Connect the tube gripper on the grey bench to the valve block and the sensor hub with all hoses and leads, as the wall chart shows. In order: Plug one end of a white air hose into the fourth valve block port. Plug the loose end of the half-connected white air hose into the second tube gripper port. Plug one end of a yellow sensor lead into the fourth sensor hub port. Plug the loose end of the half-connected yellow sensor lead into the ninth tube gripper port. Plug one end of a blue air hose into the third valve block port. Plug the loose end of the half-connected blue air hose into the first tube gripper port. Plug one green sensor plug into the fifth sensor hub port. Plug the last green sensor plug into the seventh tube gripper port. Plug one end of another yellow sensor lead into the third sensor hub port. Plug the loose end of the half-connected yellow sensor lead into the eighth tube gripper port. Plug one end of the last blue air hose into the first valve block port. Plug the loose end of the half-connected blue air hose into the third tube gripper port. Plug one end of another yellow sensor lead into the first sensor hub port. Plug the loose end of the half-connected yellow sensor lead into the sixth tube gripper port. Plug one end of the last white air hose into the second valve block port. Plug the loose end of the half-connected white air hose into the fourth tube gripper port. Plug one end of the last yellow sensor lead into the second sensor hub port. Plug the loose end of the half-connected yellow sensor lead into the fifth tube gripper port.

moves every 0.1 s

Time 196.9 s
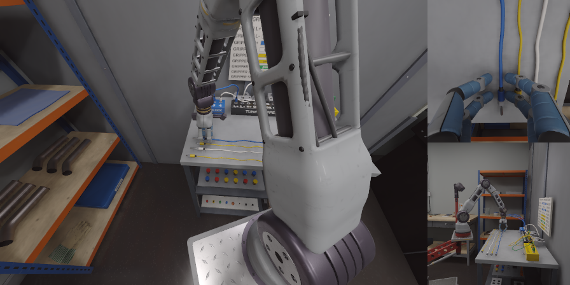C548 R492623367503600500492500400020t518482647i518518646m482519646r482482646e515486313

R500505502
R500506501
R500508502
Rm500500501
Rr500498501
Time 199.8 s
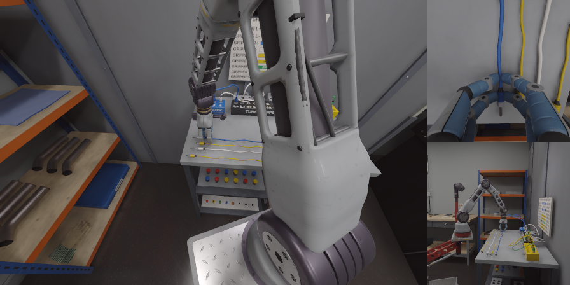C548 R492624368503600500492500400000t518494647i518511647m482514645r482492646e515487314

R500478503502500498500
R498468507505500495500
R495465512511499488500
R494466518517498481500
R492470522520497477500
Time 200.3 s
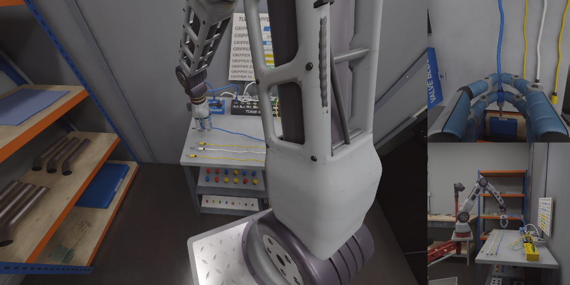C548 R491609373518597514495515401000t518494647i518509646m482514645r482492646e513482305

R492475524521497476500
R492479525522497476500
R492482526521496476500
R492485527520494475500
R493488527519492474500
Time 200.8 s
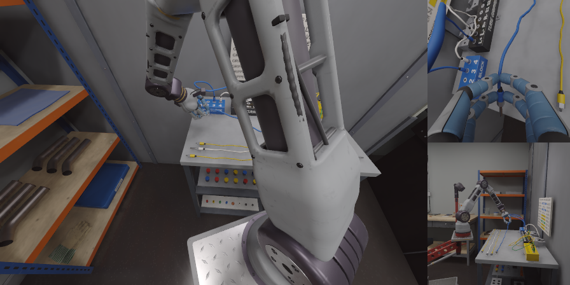C548 R488598387552571547515547413000t518494647i518509646m482514645r482492646e500487305

R493489526517490474500
R494491526516488474500
R494492527514486474500
R496494527512485474500
R496495528510483474500
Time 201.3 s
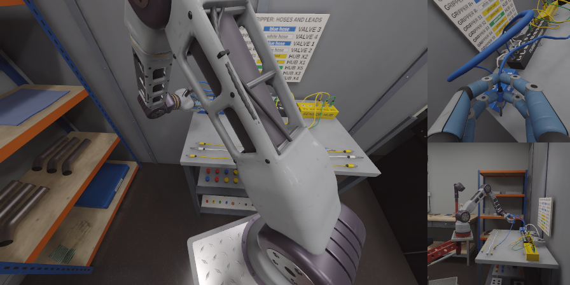C548 R486591401561529574555551434000t518495647i518509646m482514645r482492646e488499313

R497496528509481475500
R498497528507480475500
R499498528505479476500
R500500529502478477500
R500501530500478478500
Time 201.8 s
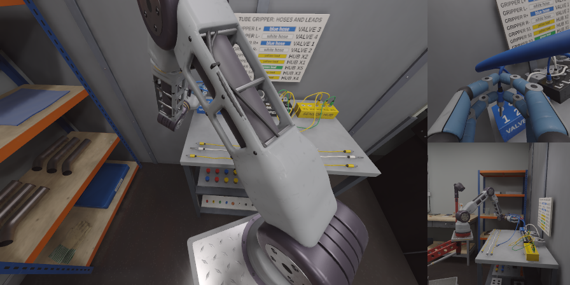C548 R484589417536499593590526465000t518495647i518508646m482514645r482492646e489506323

R501504527499479481500
R501505524498482484500
R502506520497487489500
R502507517498491493500
R502505510
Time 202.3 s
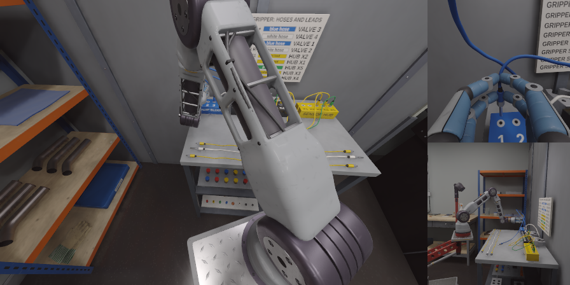C548 R483591429509497600600502491000t518495647i518508646m482514645r482492646e498508331

hold
Ri500460471
hold
hold
R500500500500500499500
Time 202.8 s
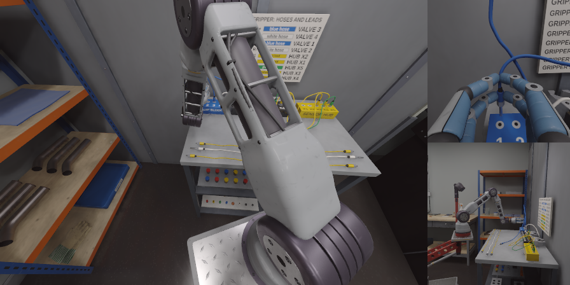C548 R483592430507497600600501493000t518495647i518508646m482514645r482492646e499508332

hold
hold
hold
R498502500
R497505501
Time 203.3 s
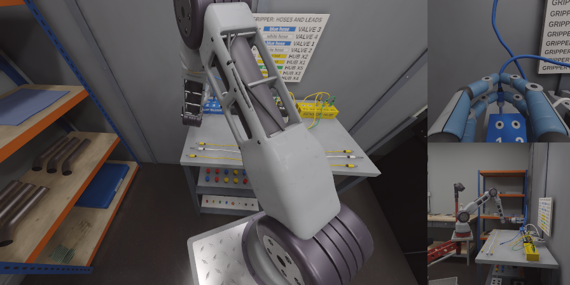C548 R483592430507497600600500493000t518495647i518508646m482514645r482492646e499509332

R497511501
R499515500
R500514500
R500509500
R500507500
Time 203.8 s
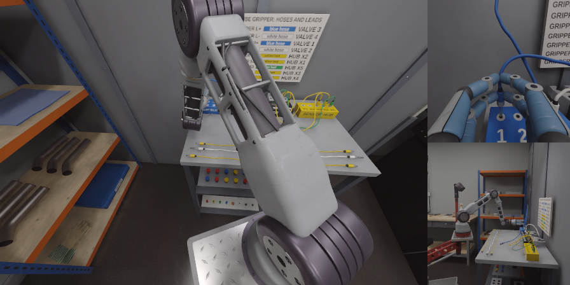C548 R482598430507497600600500493000t518495647i518508646m482514645r482492646e497513335

R500508500
R500506500
hold
hold
hold
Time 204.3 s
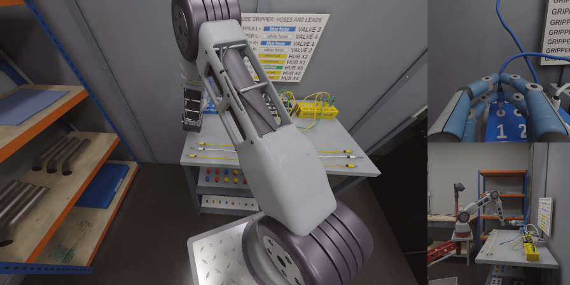C548 R482600430507497600600500493000t518495647i518508646m482514645r482492646e496515336

hold
R500505500
R500511500
R500514500
R501516500499500500500
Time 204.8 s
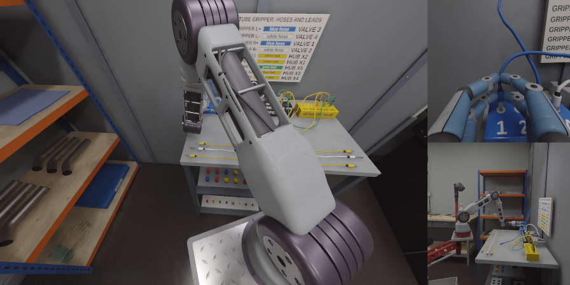C548 R482603430507496600600500493000t518495647i518508646m482514645r482492646e495517337

R501515500
R501518500
R500519500
R500516500
R500515500
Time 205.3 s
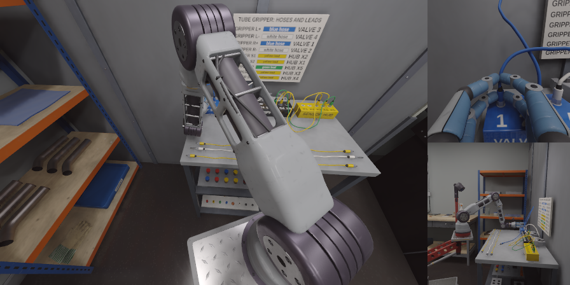C548 R482606430508495600600501492000t518495647i518508646m482514645r482492645e494521339

R501514500
R501510500
R501505500
R500501500
R500498500
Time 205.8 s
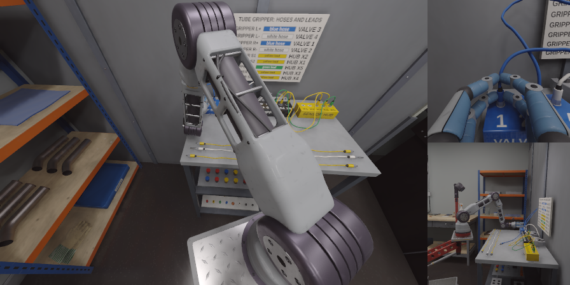C548 R482606430507496600600500493000t518495647i518508646m482514645r482492646e495519338

hold
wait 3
R500499500
Rt500529480i500461472m500461475r500538473
Rt500516489i500475484m500474486r500525485
R500500499t500491498i500502497m500499498r500497498
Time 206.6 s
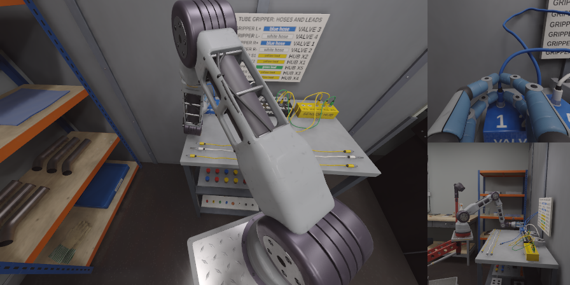C548 R482605430508497600600500492000t518494646i518508646m482514645r482491646e495519338

Rt500476500i500521501m500516501r500479501
R500500498t500474501i500525501m500519501r500477501
R500500497i500525501m500519501r500479501
R500500494t500493500i500510500m500508500r500491500
R499499486498499499500t500499500i500502500m500502500r500498500
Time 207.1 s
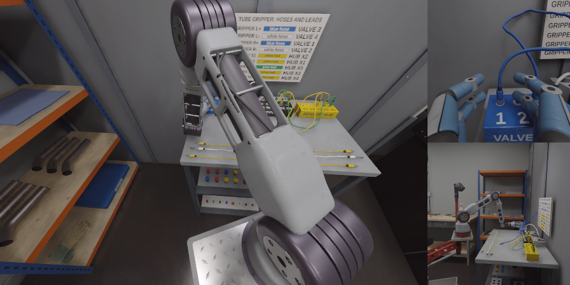C548 R482605428507497600600500493050t518467647i518534646m482533646r482468646e495518337

R499498476495498499500t500501500
R501494464493501504500
R504490457493506511500i500499500
R509487459495514521500
R516487467496521528500
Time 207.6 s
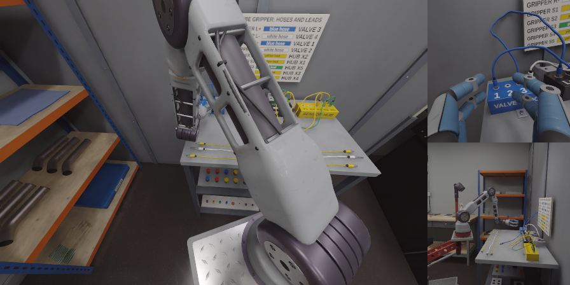C548 R485601409517510598596519481047t518468647i518532646m482532646r482468646e492506326

R520487474498525532500
R523488479500526533500
R526490483502526532500
R527491485503527531500
R528492487505528531500
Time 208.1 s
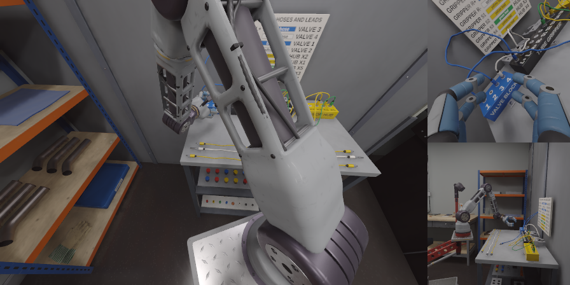C548 R499596399549526583555564447047t518468647i518532646m482532646r482468646e494496315

R529492488506528530500
R531493490507528529500
R531494490507529528500
R532495491508529527500
R532495491509530526500
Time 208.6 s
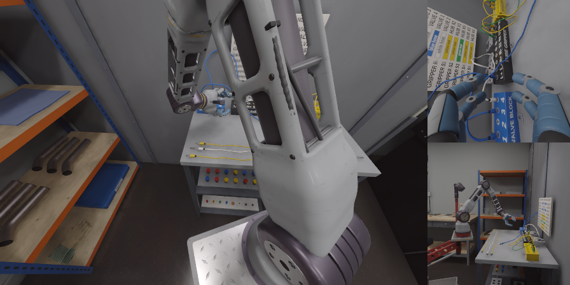C548 R515594393567546558488584447047t518468647i518532646m482532646r482468646e504488311

R533496492509530525500
R533496492510531525500
R534497493510531524500
R535498493510532522500
R536498492511532521500
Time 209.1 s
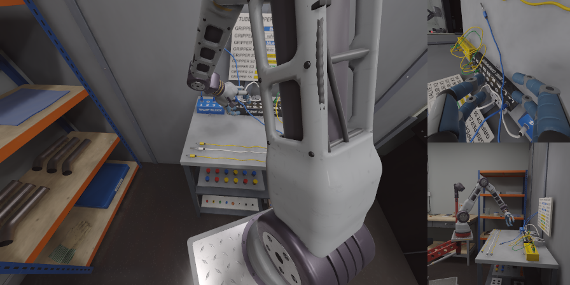C548 R533593388567568530433573485047t518468647i518532646m482532646r482468646e516483309

R535498492511533520500
R536499493511533519500
R536501493511534519500
R537501493511535518500
R537501493511535517500
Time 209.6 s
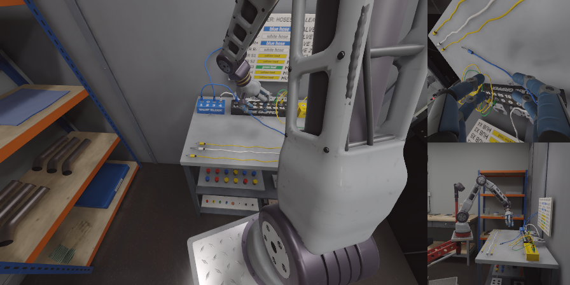C548 R550593383553584508422544544047t518468647i518532646m482532646r482468646e530480307

R538503493510535515500
R538503492510535515500
R538505493510536514500
R538504492511536513500
R538507493510537513500
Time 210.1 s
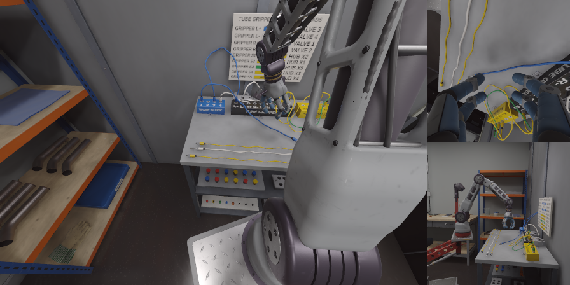C548 R569596379531595498460515590047t518468647i518532646m482532646r482468646e542479306

R538508492509537512500
R538510494509537512500
R538511493509537511500
R538514494508537511500
R535516495507536511500
